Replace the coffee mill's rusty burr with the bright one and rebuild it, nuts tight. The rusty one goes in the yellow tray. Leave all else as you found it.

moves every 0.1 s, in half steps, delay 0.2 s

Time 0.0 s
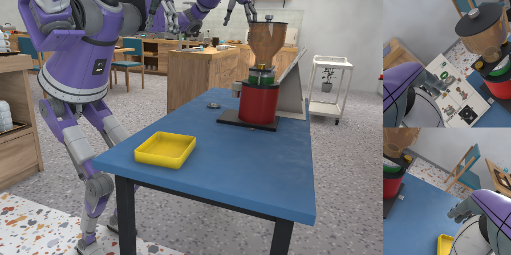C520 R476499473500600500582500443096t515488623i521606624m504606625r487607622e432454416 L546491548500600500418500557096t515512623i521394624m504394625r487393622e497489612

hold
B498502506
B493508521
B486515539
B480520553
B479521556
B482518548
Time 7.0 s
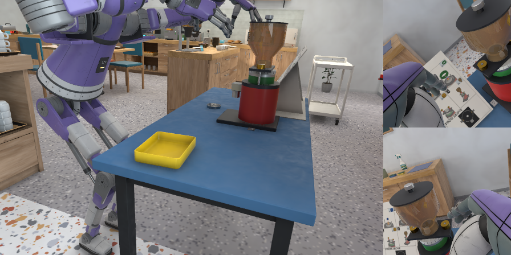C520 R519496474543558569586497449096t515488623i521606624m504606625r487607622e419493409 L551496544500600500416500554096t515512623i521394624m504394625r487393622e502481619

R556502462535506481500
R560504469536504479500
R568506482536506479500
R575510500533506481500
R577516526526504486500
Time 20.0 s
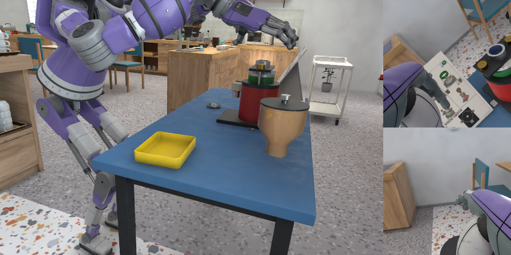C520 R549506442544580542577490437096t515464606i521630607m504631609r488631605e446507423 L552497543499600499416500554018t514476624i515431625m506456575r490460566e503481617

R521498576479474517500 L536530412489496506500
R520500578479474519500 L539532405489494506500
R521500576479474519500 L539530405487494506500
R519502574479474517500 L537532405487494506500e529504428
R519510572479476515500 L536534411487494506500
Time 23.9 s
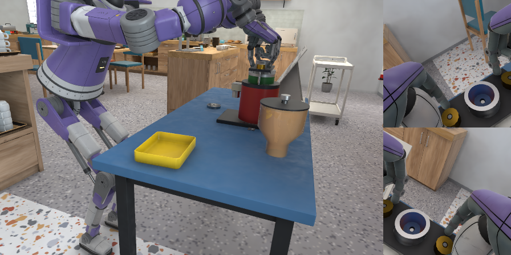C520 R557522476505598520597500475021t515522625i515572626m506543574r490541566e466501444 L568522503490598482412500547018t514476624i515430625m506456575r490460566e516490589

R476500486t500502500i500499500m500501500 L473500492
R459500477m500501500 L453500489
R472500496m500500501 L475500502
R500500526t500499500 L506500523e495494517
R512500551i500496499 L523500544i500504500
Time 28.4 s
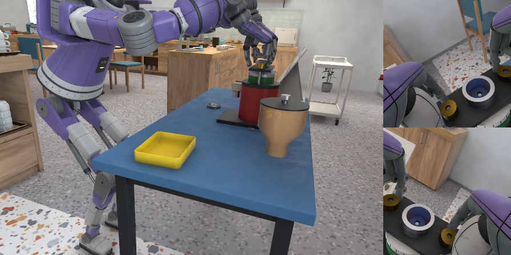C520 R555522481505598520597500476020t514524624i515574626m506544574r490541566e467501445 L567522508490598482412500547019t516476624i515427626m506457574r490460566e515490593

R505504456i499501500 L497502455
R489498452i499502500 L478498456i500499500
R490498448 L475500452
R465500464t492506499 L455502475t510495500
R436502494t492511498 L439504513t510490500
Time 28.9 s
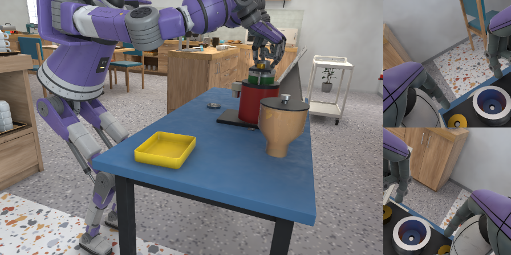C520 R561522475505598520597500476025t521516625i515570625m506544574r490541566e467499445 L570522501490598482412500547025t507483624i515430625m506457574r490460566e516489584

R453502529t498505499 L463500541t504495500
R493498545t501500500 L503498545t499499500
R512500551 L522500544
R508500554e520502529 L523502548t498501500
R510500524i502492500 L517502519t499501500i499508499
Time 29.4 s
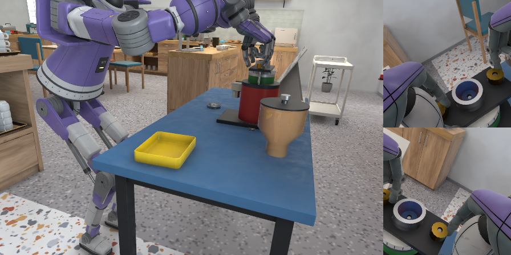C520 R553522475506598520597499475020t514525624i514575626m506544574r490541566e464501441 L563522503490598481412500548019t517475624i516425626m506457574r490460566e515490592

R521498481i502489499 L516498474i500511499
R522500463i501495499 L512498459i500505500
Ri500499499 L506500477
Ri499502500 L500500498i500499500
hold
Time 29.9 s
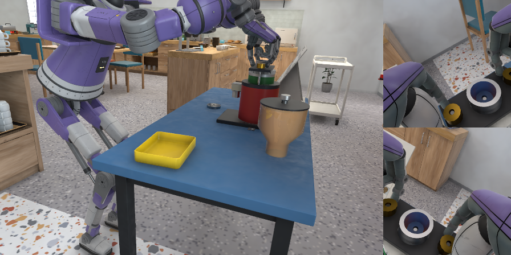C520 R557522476505598520597500476017t515524624i516568625m506544574r490541566e466501444 L568522503490598482412500547017t515476624i515432625m506457574r490460566e516490589

hold
hold
R500502498 L502500498
R500500498 L502500498
hold
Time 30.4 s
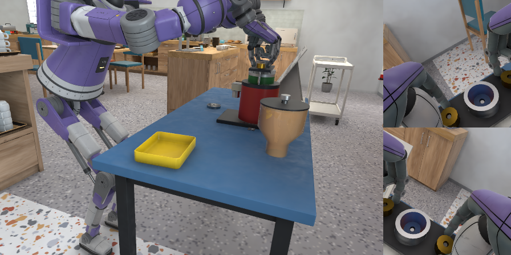C520 R557522476505598520597500476018t515524624i515570625m506544574r490541566e466501444 L568522503490598482412500547018t515476624i515431625m506457574r490460566e516490588

R500500498
hold
hold
R476500486 L471502491e499492506
R457500477 L451502488
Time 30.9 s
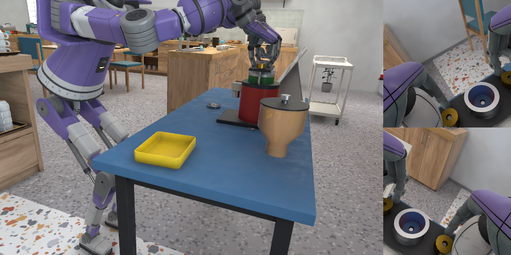C520 R557522476505598520597500476018t515524624i515570625m506544574r490541566e466501444 L568522503490598482412500547018t515476624i515431625m506457574r490460566e516490588

R473500494 L473500504
R502502527 L510498526
R513502549 L525500544
R511500558i501497500 L528500553
R537500538i502492500 L545502525i499508499
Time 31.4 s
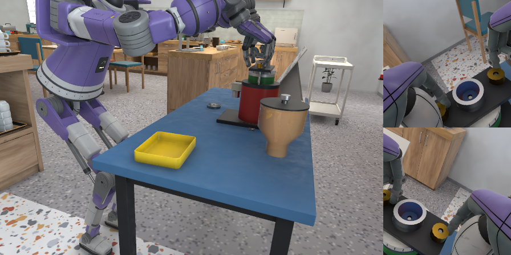C520 R554522476506598520597500475021t515524624i513577626m506544574r490541566e464502441 L564522503490598482412500548021t515476624i516423626m506457574r490460566e515489592

R564498502i502489499 L559500483i500510499
R545500469i500497500 L537502457i500503500
R507504457 L497502457i500499500e504492472
R490500450i500502500 L478498456i500498500
R488500446i500501500 L475500452t507497500
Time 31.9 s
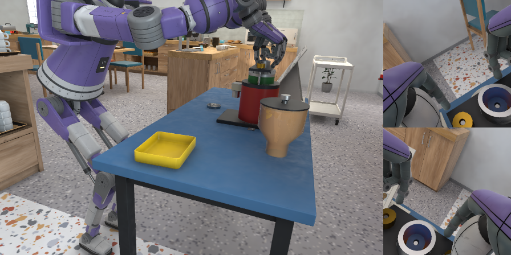C520 R562522478505598521597500476020t520521625i515569625m506544574r490541566e468499448 L573522503490598482412499547019t509479624i515431625m506457574r490460566e516489586

R465500464t491506499 L457502475t510494500
R438502494t492511499 L439502513t509489499
R455500529t498505500e483518479 L463500541t502496500
R493498543t501500500e511508518 L505496543t499500500
R512500551 L523500544
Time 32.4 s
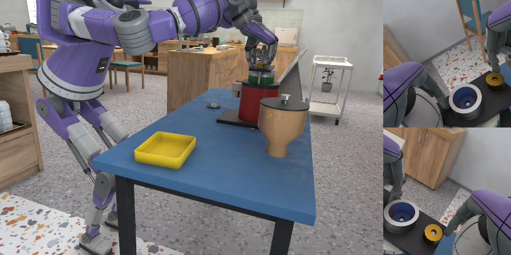C520 R552522473506598520597499476017t513525624i515570625m506544574r490541566e462502438 L562522501491598482412500547016t518475624i515430625m506457574r490460566e515489590

R512502554 L527502549t498501500
R535502536i502492499 L544502527i499507499
R562500502t501500500i502490499 L561500485i499510499
R545500469i500497500 L537500457i500503500e513490443
R507502457i499500500 L497502455
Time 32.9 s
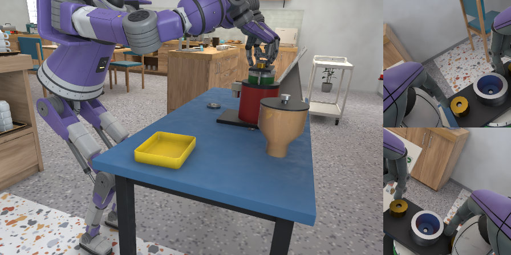C520 R560522481505598520597500476018t515524624i515570625m506544574r490541566e469500448 L571522507490598481412500547018t515476624i515430625m506457574r490460566e515490589

R490498450i499501500 L478498456i500499500
R488498448t494503500i500501500 L475500452t507498501
R465502466t493508499 L457502475t510494500
R439504501t496510499 L443502517t506491499
R455500531t500502499 L463498543t501498499
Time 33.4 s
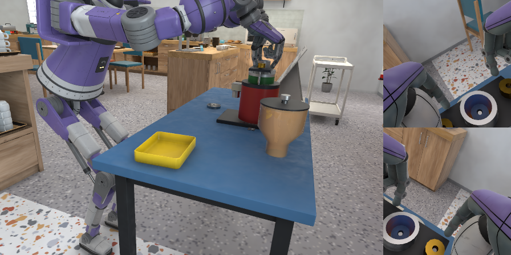C520 R558522470505598520597500476019t515522625i515570625m506544574r490541566e465500442 L567522497490598482412500547019t515478625i515430625m506457574r490460566e516489584

R493496543 L503496543t498500500
R511502548 L524502542e494496525
R506502550t501499500i501494499 L521504546
R509498518i502491499 L512498512i500508499
R520496473i501491499 L513496468i501508499
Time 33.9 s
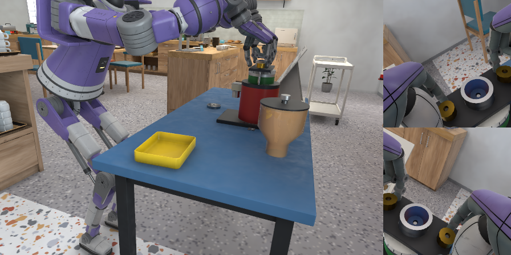C520 R554522480505598520597500476020t514524624i515576626m506544574r490541566e465502442 L566522507490598482412500547020t515476624i514425626m506457574r490460566e514489594

R522498463i500497500 L512498459i500504500
L505500479
Ri499501500 Li500500501
Li500499500
hold
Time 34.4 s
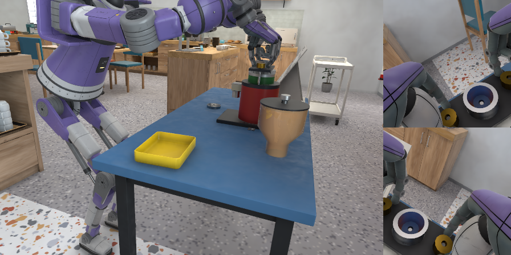C520 R557521476505598520597500476017t515524624i515569625m506544574r490541566e466500443 L567522503490598482412500547017t515476624i515431626m506457574r490460566e516489588

R500502498i500501500
Rt500504500i500496500 Lt500495500i500505500
hold
Ri500496500 Lt500495500i500505500
Rt500503500i500496500 Lt500499500i500501500
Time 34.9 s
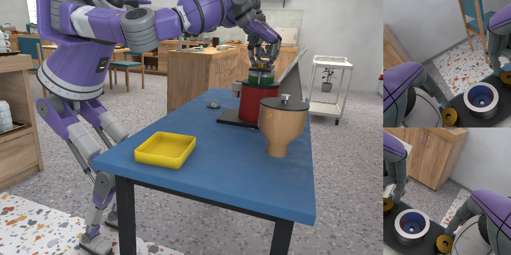C520 R557522476505598520597500476014t515526624i515567625m506544574r490541566e466500443 L567522503490598482412500547013t515473624i515434626m506457574r490460566e516489588

Rt500501500i500497500 Lt501493498i501507498m500500499r500500499
Rt501508499i502491498m500500498r500500498 Lt501487496i502513496m500500497r500500497
Rt501514496i502485495m500500497r500500497 Lt501483495i502517494
Rt501516495i502484494m500500497 Li502516495m500500497r500500497
R500500500t501517495i502483495m500500497r500500497 Lt501483495i502516495m500500497r500500497
R500498500m500500497r500500497 Lm500500497
R500496500m500500497 L502496502m500500497r500500497
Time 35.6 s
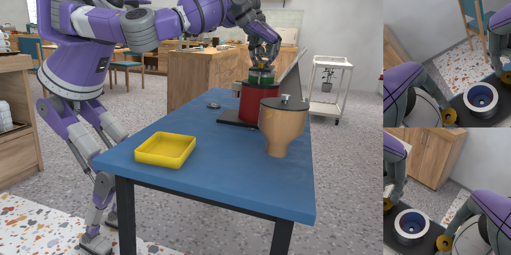C520 R557522476505598520597500476010t516529624i515564625m507544571r490541563e466500443 L567522502490598482412500547010t515472624i515436625m506456571r490460562e516489588

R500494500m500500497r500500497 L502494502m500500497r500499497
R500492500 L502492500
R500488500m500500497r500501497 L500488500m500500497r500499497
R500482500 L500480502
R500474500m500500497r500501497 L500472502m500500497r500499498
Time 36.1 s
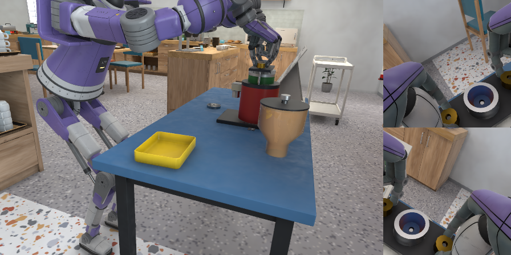C520 R557521476505598520597500476010t515528624i515564625m507544566r490541559e466500444 L568521502490598482412499547010t515472624i515436625m506456566r490459558e516489588

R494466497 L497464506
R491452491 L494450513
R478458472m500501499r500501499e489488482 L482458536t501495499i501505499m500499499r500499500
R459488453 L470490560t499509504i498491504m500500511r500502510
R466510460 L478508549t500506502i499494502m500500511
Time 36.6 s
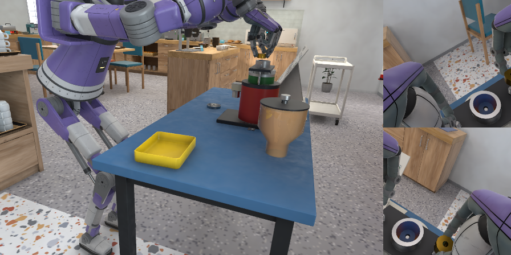C520 R555511474505598520597500476010t514528624i515564625m507544563r490542556e465495442 L566511506490598482412500547000t516459621i517448622m507456563r490457556e515485591

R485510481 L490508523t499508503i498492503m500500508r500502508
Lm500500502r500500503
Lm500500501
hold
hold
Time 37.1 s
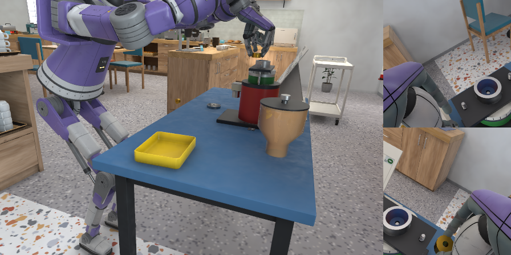C520 R551513468505598520597500476011t514528624i515564625m507545563r490543556e462498437 L563512512490598482412500547005t515468625i515439626m507457573r490460566e513486598

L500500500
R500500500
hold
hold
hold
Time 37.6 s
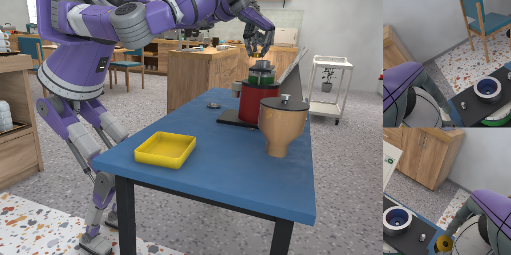C520 R551513469505598520597500476011t514528624i515564625m507545563r490543556e462498437 L563512512490598482412500547005t515468625i515439626m507457574r490460566e513486598

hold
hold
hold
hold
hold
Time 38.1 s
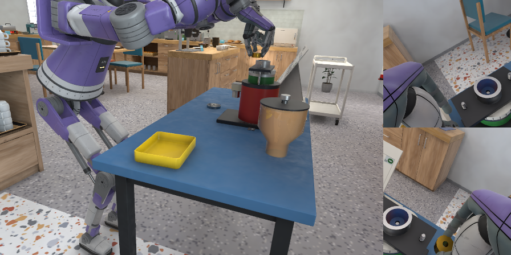C520 R551513469505598520597500476011t514528624i515564625m507545563r490543556e462498437 L563512512490598482412500547005t515468625i515439626m507457574r490460566e513486598

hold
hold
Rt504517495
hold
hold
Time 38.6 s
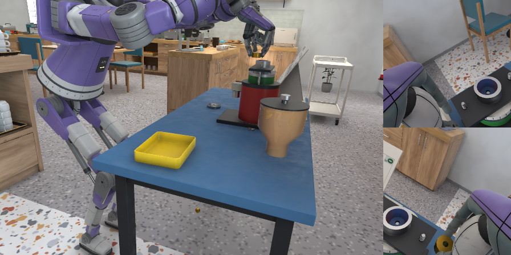C520 R551513468505598520597500476011t514528624i515564625m507545563r490543556e462498437 L563512512490598482412500547005t515468625i515439626m507457574r490460566e513486598

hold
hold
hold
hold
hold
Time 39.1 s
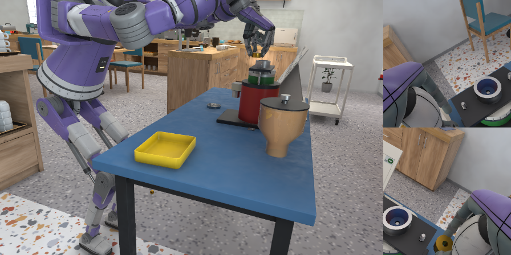C520 R551513468505598520597500476011t516528624i515564625m507545563r490543556e462498437 L563512512490598482412500547005t515468625i515439626m507457574r490460566e513486598

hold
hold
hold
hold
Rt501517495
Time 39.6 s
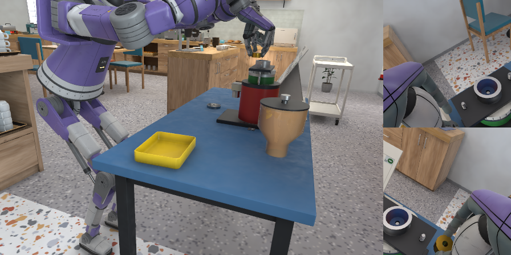C520 R551513468505598520597500476011t516528624i515564625m507545563r490543556e462498437 L563512512490598482412500547005t515468625i515439626m507457574r490460566e513486598

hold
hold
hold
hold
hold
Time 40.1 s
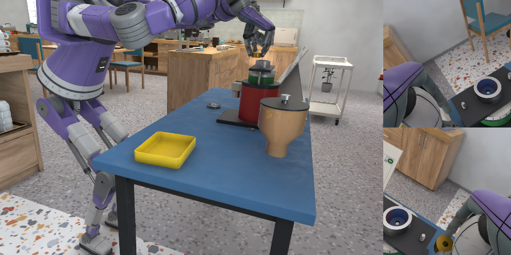C520 R551513469505598520597500476011t515529624i515564625m507545563r490543556e462498437 L563512512490598482412500547005t515468625i515439626m507457574r490460566e513486598

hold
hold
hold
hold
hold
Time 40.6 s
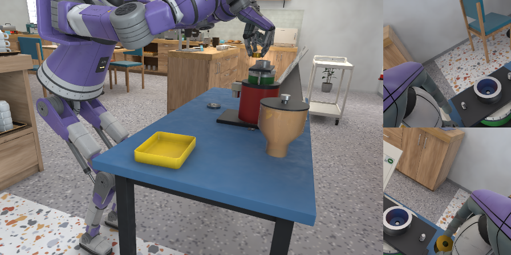C520 R551513469505598520597500476011t515529624i515564625m507545563r490543556e462498437 L563512512490598482412500547005t515468625i515439626m507457574r490460566e513486598

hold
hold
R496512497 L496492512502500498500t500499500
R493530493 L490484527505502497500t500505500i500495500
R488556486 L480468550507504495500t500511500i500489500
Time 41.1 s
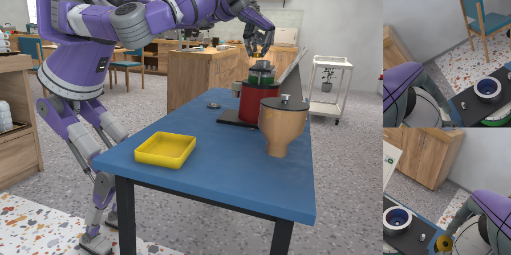C520 R551514468505598520597500476011t515529624i515564625m507545563r490543556e461498437 L563512513490598482412500547005t515468625i515439626m507457574r490460566e513486598

R483578481 L473454569511506494500t500516500i500484500
R477598476 L467444584515506492500t500518500i500482500
R478600474 L464446586515508492500t500514500i500487500
R478604474 L466448586515508492500
R478606474 L469452582515506494500
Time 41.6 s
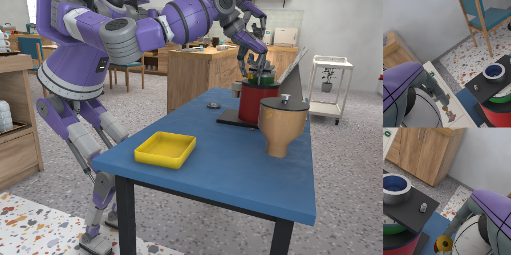C520 R546534463505598520597500476011t515529624i515564625m507545563r490543556e454510431 L556501531496600492414501551035t515487625i515419626m507456574r490460566e507482610

R479600477 L477478557511504496500
R481600477 L487500532
R486592486 L494510513504502501500
R491584491e479542507
R497566495
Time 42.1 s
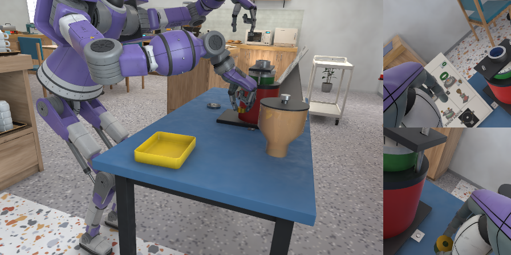C520 R541560458505598520597500476011t514529624i515564625m507545563r490543556e444522428 L552496544500600500416500554040t515491625i515416626m507456574r490460566e502481618

R498556498
R500540500
R500524500
R500510500t504517495
hold
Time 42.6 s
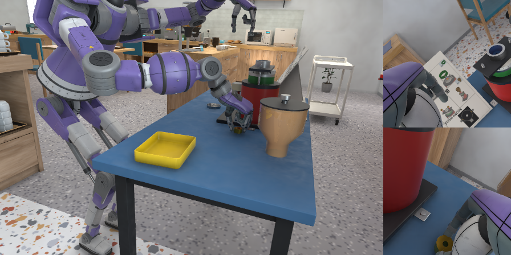C520 R541573457505598520597500476011t514529624i515564625m507545563r490543556e443528430 L551496544500600500416500554040t515491625i515416626m507456574r490460566e502481618

hold
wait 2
R500500502 L500500502
hold
L500498502
hold
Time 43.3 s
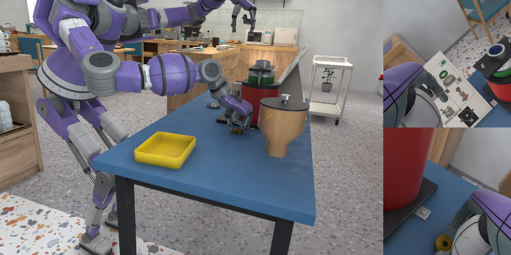C520 R541573457505598520597500476011t516528624i515564625m507545563r490543556e442528430 L551496544500600500416500554040t515491625i515416626m507456574r490460566e502481618

Rt501517495
hold
Rt500509498i501492498
Rt501500500i500499500
R500498500t501499500i500501500
